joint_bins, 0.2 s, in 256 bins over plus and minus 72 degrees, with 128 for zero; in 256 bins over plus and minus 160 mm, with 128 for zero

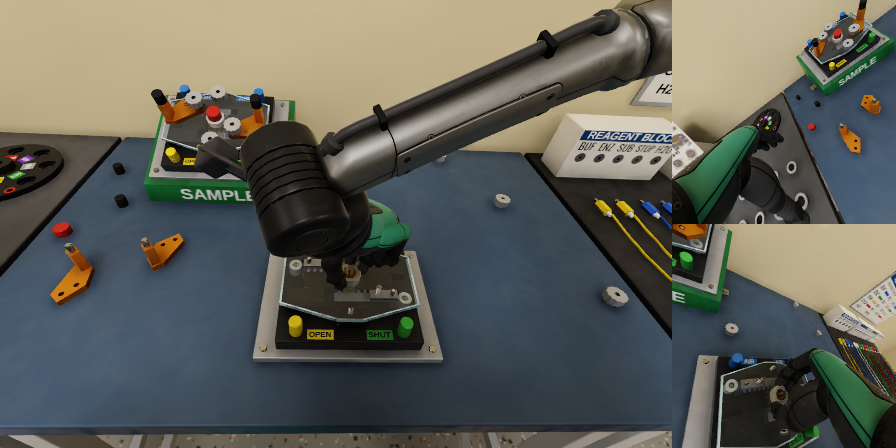R joints 135 32 -116 130 84 -98 142, 411 -124 64, 0 -3 -100, 64 -77 2, 20, tips 15 28 124, 24 63 125, 5 63 125, -10 43 56, -22 42 51. L joints 56 84 -23 117 82 -76 21, 496 346 154, 0 0 -100, -99 17 0, 96, tips 15 12 123, 21 -106 124, 4 -106 125, -13 -107 122, -28 -104 102. Torso joints 181. Base. Head -16 32. Camera 175 -24 379, 69 -23 -69, -26 -96 6

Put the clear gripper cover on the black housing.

128 128 128 128 128 128 128 59 127 115 131 129 135 130 128 135 130 128 128 128 128 128 128 128 128 128 128 128 128 128 255 128 128 128 128 128 128 128 128 128 128 128 128 128 128 128 128 128 128 128 128 128
